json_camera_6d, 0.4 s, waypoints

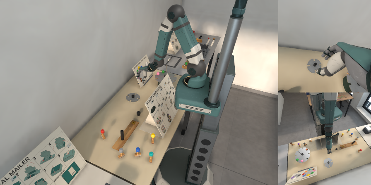R 13 -102 1597, -25 83 50, -52 -55 65, 44, tips 15 17 125, 24 76 126, 6 76 125. Base. Camera 1139, 1 -79 -61
{"arm": {"position": [0.013, -0.102, 1.597], "rotation": [-0.816, 0.100, -0.569, -0.522, -0.552, 0.650], "gripper": 0.044, "thumb": [0.015, 0.017, 0.125], "index": [0.024, 0.076, 0.126], "middle": [0.006, 0.076, 0.125]}, "base": [0.000, 0.000, 0.000]}

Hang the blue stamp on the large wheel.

{"arm": {"position": [-0.052, -0.004, 1.482], "rotation": [-0.509, 0.338, -0.791, -0.847, -0.358, 0.393], "gripper": 0.044, "thumb": [0.015, 0.017, 0.124], "index": [0.024, 0.076, 0.125], "middle": [0.006, 0.076, 0.125]}, "base": [0.000, 0.000, 0.000]}
